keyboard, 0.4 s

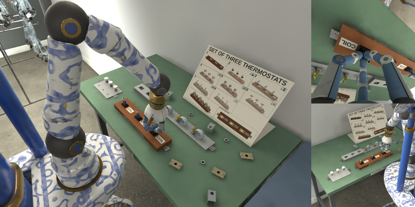R -16 645 599, -9 99 13, -60 -15 78, 6, tips 0 -10 146, 10 5 146, -10 6 147. Base. Camera 1559, -1 65 76, 100 2 0

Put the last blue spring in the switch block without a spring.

> a1 f6 x6
